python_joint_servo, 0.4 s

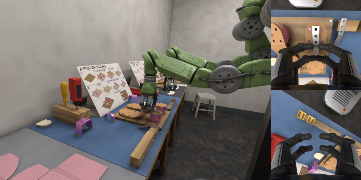R joints -2 -33 89 54 126 140 8, 450 -182 102, 1 0 -100, -50 87 0, 18, tips 19 -17 130, 18 16 131, -18 17 131, -18 -16 131. L joints -10 -17 74 49 51 -136 -30, 490 129 70, -1 0 -100, 1 100 0, 9, tips 19 12 130, 18 -13 131, -18 -6 130, -18 6 130. Torso joints 706. Base. Camera 286 757 347, 39 -88 -26, -91 -42 4
right.servo_j([-0.041, -0.577, 1.546, 0.943, 2.196, 2.451, 0.141])
right.gripper.move(0.018)
right.move_thumb(0.019, -0.017, 0.130)
right.move_index(0.018, 0.016, 0.131)
right.move_middle(-0.018, 0.017, 0.131)
right.move_ring(-0.018, -0.016, 0.131)
left.servo_j([-0.166, -0.288, 1.292, 0.850, 0.891, -2.373, -0.524])
left.gripper.move(0.009)
left.move_thumb(0.019, 0.012, 0.130)
left.move_index(0.018, -0.013, 0.131)
left.move_middle(-0.018, -0.006, 0.130)
left.move_ring(-0.018, 0.006, 0.130)
torso.move(0.706)
base.move(0.000, 0.000, 0.000)

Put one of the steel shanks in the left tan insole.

right.move_index(0.018, 0.017, 0.131)
right.move_ring(-0.018, -0.017, 0.131)
left.servo_j([-0.166, -0.279, 1.272, 0.847, 0.885, -2.363, -0.548])
left.gripper.move(0.000)
left.move_thumb(0.019, 0.009, 0.128)
left.move_index(0.018, -0.008, 0.129)
left.move_middle(-0.018, -0.002, 0.128)
left.move_ring(-0.018, 0.002, 0.128)
